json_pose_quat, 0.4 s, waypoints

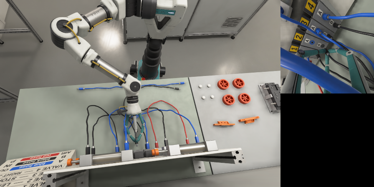R 722 -100 69, 86 16 -49, -48 -9 -87, 8, tips 0 -12 197, 8 5 198, -8 4 198. Base. Camera 797 -125 904, -38 3 -93, -6 100 6
{"arm": {"position": [0.722, -0.100, 0.069], "rotation": [0.390, -0.664, 0.551, -0.321], "gripper": 0.008, "thumb": [0.000, -0.012, 0.197], "index": [0.008, 0.005, 0.198], "middle": [-0.008, 0.004, 0.198]}, "base": [0.000, 0.000, 0.000]}

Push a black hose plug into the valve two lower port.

{"arm": {"position": [0.731, -0.098, 0.067], "rotation": [0.393, -0.656, 0.554, -0.329], "gripper": 0.059, "thumb": [0.000, 0.021, 0.181], "index": [-0.037, -0.022, 0.168], "middle": [0.037, -0.022, 0.168]}}
